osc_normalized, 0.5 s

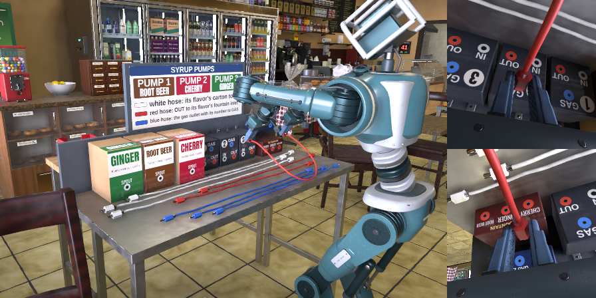R 551 -152 945, 57 -4 -82, 7 100 0, 18. L 569 76 948, 57 3 -82, -7 100 -1, 18. Base. Camera -480 1197 1326, 71 -65 -27, -68 -74 2

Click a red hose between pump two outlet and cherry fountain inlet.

[0.250, 0.042, -0.596, 0.000, -0.004, 0.093, 1.00, 0.254, -0.162, -0.576, -0.002, 0.001, -0.092, 1.00, 0.000, 0.000, 0.000]
